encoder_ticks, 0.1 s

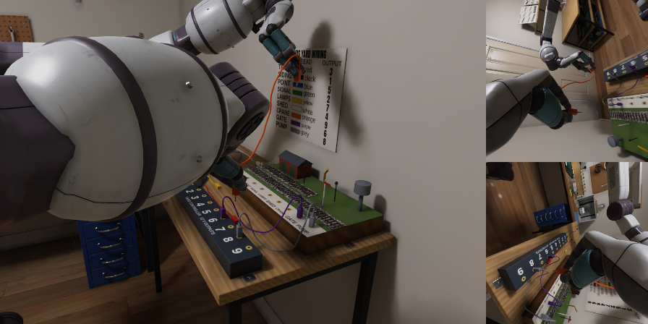R joints 110 78 -85 115 124 -46 -103, 660 -289 195, 61 23 -76, -34 94 1, 0, tips 23 46 153, 26 72 155, 9 56 79. L joints 114 2 -46 48 103 -94 -110, 868 -172 404, 34 -52 -78, 83 56 -1, 0, tips 19 -44 153, 25 -70 155, 9 -56 78. Torso joints 430. Base. Camera 417 -832 445, 41 85 -33, 90 -43 1
3296,2939,1081,3353,3461,1520,876,0,23,46,153,26,72,155,9,56,79,3346,2074,1520,2593,3221,982,802,0,19,-44,153,25,-70,155,9,-56,78,430,0,0,2048

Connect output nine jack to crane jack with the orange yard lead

3277,2954,1066,3370,3417,1600,923,0,27,66,146,28,51,147,9,56,78,3285,2103,1515,2655,3233,1026,799,0,23,-65,146,28,-48,146,9,-56,78,430,0,0,2048
